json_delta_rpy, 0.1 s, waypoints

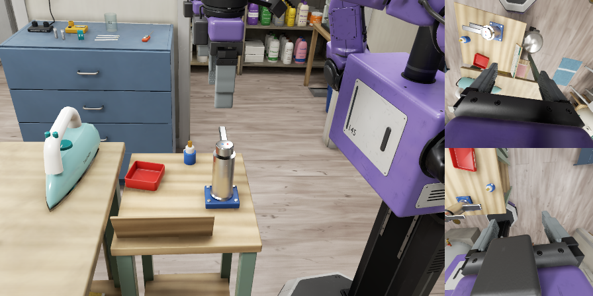R 461 -363 300, 0 0 -100, 0 -100 0, 94. L 499 73 365, 0 0 -100, 8 100 0, 85. Base. Camera 631 648 623, -20 -82 -54, -98 21 5

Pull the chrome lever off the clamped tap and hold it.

{"right": {"position": {"x": 0.2, "y": -0.4, "z": -0.1}}, "left": {"position": {"x": -27.7, "y": -78.2, "z": -53.7}, "rotation": {"roll": 0.2, "pitch": 0.0, "yaw": -42.6}, "grip": 0.78}, "base": {"forward": -0.5, "left": 0.0, "turn_left": 0.0}}
